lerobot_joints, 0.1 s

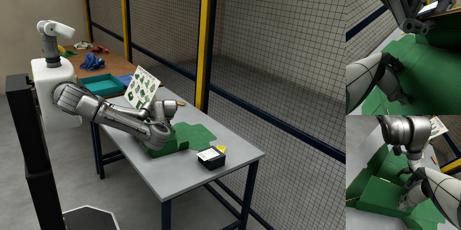R joints 54 33 -65 98 66 -63 -9, 602 -22 120, -4 -16 -99, 22 96 -17, 0, tips 18 37 121, 20 57 122, 7 48 68, -11 46 61. L joints 27 21 -45 88 20 -57 31, 648 81 17, -2 -7 -100, -92 38 0, 84, tips 10 -1 134, 25 -101 136, 6 -102 133, -11 -103 131. Torso joints 822. Base. Camera -28 -1387 1063, 39 79 -48, 90 -44 2
{"right_j1.pos": 53.7, "right_j2.pos": 33.1, "right_j3.pos": -64.6, "right_j4.pos": 97.5, "right_j5.pos": 66.0, "right_j6.pos": -62.5, "right_j7.pos": -8.5, "right_grip.pos": 0, "right_thumb_x.pos": 17.6, "right_thumb_y.pos": 37.5, "right_thumb_z.pos": 121.3, "right_index_x.pos": 19.9, "right_index_y.pos": 56.9, "right_index_z.pos": 122.3, "right_middle_x.pos": 7.0, "right_middle_y.pos": 48.1, "right_middle_z.pos": 68.2, "right_ring_x.pos": -11.1, "right_ring_y.pos": 46.4, "right_ring_z.pos": 60.6, "left_j1.pos": 27.4, "left_j2.pos": 21.3, "left_j3.pos": -44.6, "left_j4.pos": 87.8, "left_j5.pos": 19.8, "left_j6.pos": -56.8, "left_j7.pos": 30.8, "left_grip.pos": 81, "left_thumb_x.pos": 10.4, "left_thumb_y.pos": -0.7, "left_thumb_z.pos": 133.7, "left_index_x.pos": 24.9, "left_index_y.pos": -100.8, "left_index_z.pos": 135.8, "left_middle_x.pos": 5.6, "left_middle_y.pos": -101.9, "left_middle_z.pos": 133.2, "left_ring_x.pos": -11.3, "left_ring_y.pos": -102.6, "left_ring_z.pos": 131.3, "t1.pos": 822.4, "forward.pos": 0.0, "left.pos": 0.0, "turn_left.pos": 0.0}

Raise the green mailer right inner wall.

{"right_j1.pos": 53.7, "right_j2.pos": 31.0, "right_j3.pos": -64.9, "right_j4.pos": 95.6, "right_j5.pos": 64.8, "right_j6.pos": -61.6, "right_j7.pos": -7.9, "right_grip.pos": 0, "right_thumb_x.pos": 18.6, "right_thumb_y.pos": 45.5, "right_thumb_z.pos": 119.2, "right_index_x.pos": 20.9, "right_index_y.pos": 50.9, "right_index_z.pos": 119.3, "right_middle_x.pos": 7.0, "right_middle_y.pos": 48.2, "right_middle_z.pos": 68.6, "right_ring_x.pos": -11.0, "right_ring_y.pos": 45.6, "right_ring_z.pos": 61.1, "left_j1.pos": 26.7, "left_j2.pos": 21.1, "left_j3.pos": -45.0, "left_j4.pos": 86.1, "left_j5.pos": 20.2, "left_j6.pos": -54.9, "left_j7.pos": 30.2, "left_grip.pos": 81, "left_thumb_x.pos": 10.3, "left_thumb_y.pos": -1.2, "left_thumb_z.pos": 133.9, "left_index_x.pos": 24.8, "left_index_y.pos": -100.9, "left_index_z.pos": 135.8, "left_middle_x.pos": 6.8, "left_middle_y.pos": -101.5, "left_middle_z.pos": 135.5, "left_ring_x.pos": -11.3, "left_ring_y.pos": -102.5, "left_ring_z.pos": 131.3, "t1.pos": 821.2, "forward.pos": 0.0, "left.pos": 0.0, "turn_left.pos": 0.0}
